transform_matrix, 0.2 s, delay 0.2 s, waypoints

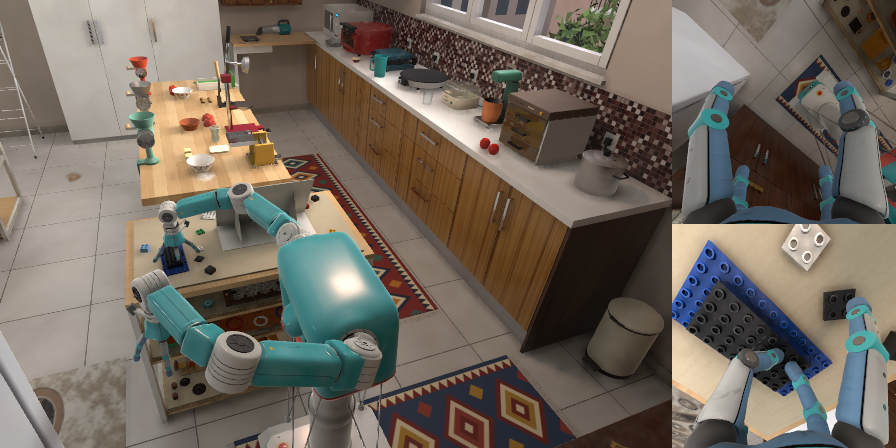R 437 -651 48, 0 -1 -100, -7 100 -1, 7, tips 0 -10 123, 83 0 118, 0 11 123, -86 0 117. L 482 35 268, 0 1 -100, 0 -100 -1, 126, tips 0 73 123, 73 0 123, 0 -73 123, -73 0 123. Base. Camera 381 901 1202, -31 -77 -56, -94 35 4
right matrix: -0.998 -0.068 0.001 0.437 -0.068 0.998 -0.013 -0.651 0.000 -0.013 -1.000 0.048; gripper: 0.007; thumb: 0.000 -0.010 0.123; index: 0.083 0.000 0.118; middle: 0.000 0.011 0.123; ring: -0.086 0.000 0.117
left matrix: 1.000 0.002 0.005 0.482 0.002 -1.000 0.008 0.035 0.005 -0.008 -1.000 0.268; gripper: 0.126; thumb: 0.000 0.073 0.123; index: 0.073 0.000 0.123; middle: 0.000 -0.073 0.123; ring: -0.073 0.000 0.123
base: 0.000 0.000 0.000

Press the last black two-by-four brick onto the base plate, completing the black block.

right matrix: -0.998 -0.069 0.008 0.437 -0.070 0.998 -0.010 -0.650 -0.007 -0.010 -1.000 0.048; gripper: 0.017; thumb: 0.000 -0.016 0.123; index: 0.096 0.000 0.109; middle: 0.000 0.015 0.123; ring: -0.095 0.000 0.109
left matrix: 1.000 0.002 0.012 0.483 0.002 -1.000 0.017 0.033 0.012 -0.017 -1.000 0.268
